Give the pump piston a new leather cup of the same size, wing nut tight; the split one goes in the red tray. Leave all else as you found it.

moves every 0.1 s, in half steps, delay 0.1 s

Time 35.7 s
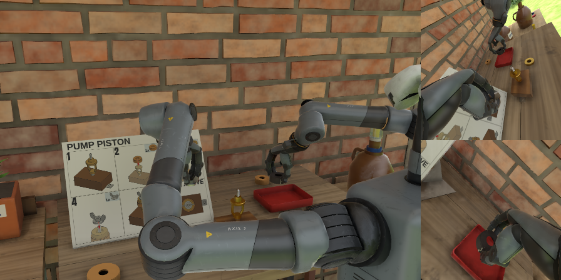C517 R557620548498600504448496586049t517514623i526579625m506580624r487542557e662571531 L486599495503600504449505414012t516467623i525439624m506439624r486457556e482591395

R519562522
R506542509
R500518500
hold
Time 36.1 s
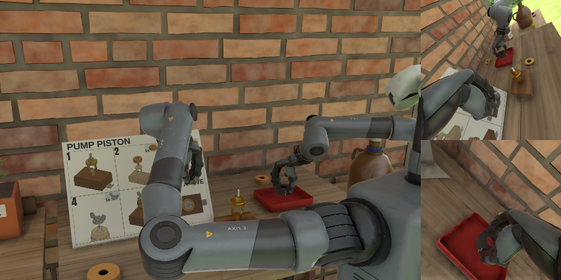C517 R564634556498600504448496585049t517514623i526579625m506580624r487542557e667576531 L486599495503600504449505414012t516467623i525439624m506439624r486457556e482591395

hold
R500500500500498500500t502518498r500501499
R500500500
Lt502490498
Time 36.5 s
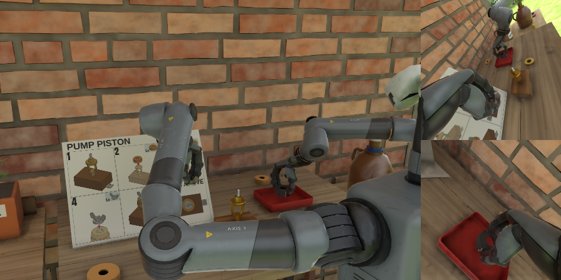C517 R563635556498600504448496585049t517514623i526579625m506580624r487542557e667576531 L486599495503600504449505414012t516467623i525439624m506439624r486457556e482591395

R500506500
R500520500
R500528500
R500528500
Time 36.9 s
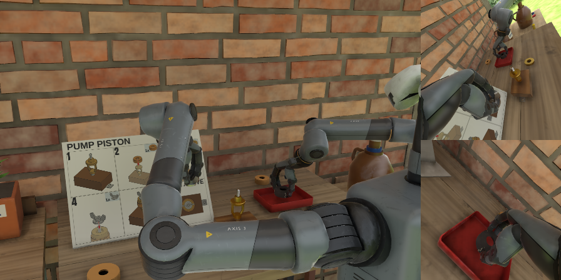C517 R563636556498600504448496585049t517514624i526579625m506580624r486543556e666577531 L486599495503600504449505414012t517467624i525439624m506439624r486457556e482591395

R500522500
R500516500
R500510500
hold
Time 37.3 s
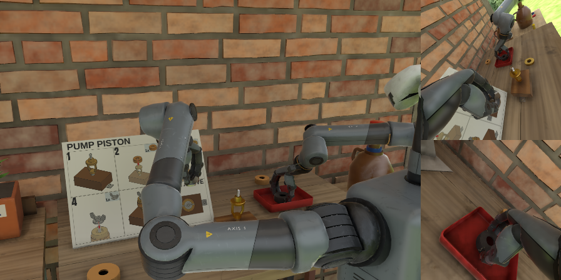C517 R563642556498600504448496585049t517514624i526579625m506579624r486543556e666579531 L486599495503600504449505414012t517467624i525439624m506439624r486457556e482591395

hold
Rt501509499i500495499m500496499
R501500498t500499500i500499500m500499500
Ri500501500m500501500
Rt500499500i500502500m500502500
